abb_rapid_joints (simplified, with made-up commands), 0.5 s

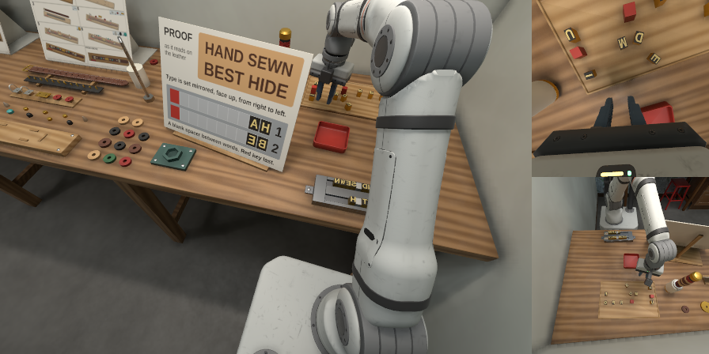R joints -16 35 77 0 68 31, 652 170 67, -1 0 -100, -26 -97 0, 26. Torso joints 362. Base. Camera -8 171 541, 54 16 -83, 29 -96 0
MoveAbsJ [-16.0,35.1,77.5,0.1,67.8,31.0], v10, fine, tool0;
g_MoveTo 26.2;
Set_torso [361.8];
Set_base [0.0,0.0,0.0];

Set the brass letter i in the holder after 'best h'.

MoveAbsJ [-18.3,46.2,59.7,0.0,73.8,22.5], v150, fine, tool0;
Set_base [-0.1,0.0,0.0];
